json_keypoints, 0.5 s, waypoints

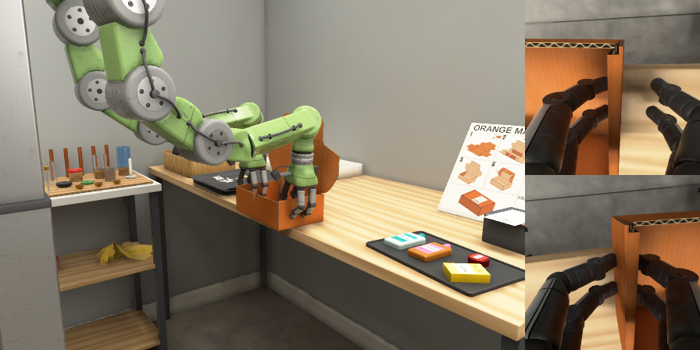R 545 -108 860, 1 11 -99, 6 99 11, 3, tips 18 -1 143, 18 19 144, -18 19 144, -18 0 144. L 555 127 859, -1 -11 -99, 5 99 -11, 42, tips 18 49 146, 18 -9 147, -18 -8 147, -18 49 147. Base. Camera -162 -1004 1211, 54 82 -21, 83 -55 -1
{"right": {"points": [544.5, -121.1, 979.4, 544.8, -119.2, 858.9, 546.1, -96.2, 861.5], "thumb": [18.4, -0.6, 142.6], "index": [18.4, 18.6, 143.6], "middle": [-18.4, 19.4, 143.7], "ring": [-18.4, 0.2, 143.7]}, "left": {"points": [556.4, 139.5, 978.3, 556.9, 157.1, 855.6, 553.6, 96.0, 862.3], "thumb": [18.3, 48.7, 146.5], "index": [18.4, -8.9, 146.7], "middle": [-18.4, -7.9, 146.9], "ring": [-18.4, 49.3, 146.8]}, "base": [0.0, 0.0, 0.000]}

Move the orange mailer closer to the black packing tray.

{"right": {"points": [545.0, -121.2, 979.1, 545.4, -117.5, 858.8, 546.5, -97.7, 861.0], "thumb": [18.4, 17.4, 130.3], "index": [18.4, -8.5, 129.6], "middle": [-18.4, -9.6, 129.7], "ring": [-18.4, 30.6, 121.7]}, "left": {"points": [556.4, 138.6, 978.8, 555.7, 135.5, 858.4, 554.6, 115.6, 860.6], "thumb": [18.3, 13.8, 140.3], "index": [18.4, 28.4, 121.3], "middle": [-18.4, 30.4, 120.7], "ring": [-18.4, 2.6, 135.8]}, "base": [0.4, -0.1, 0.000]}
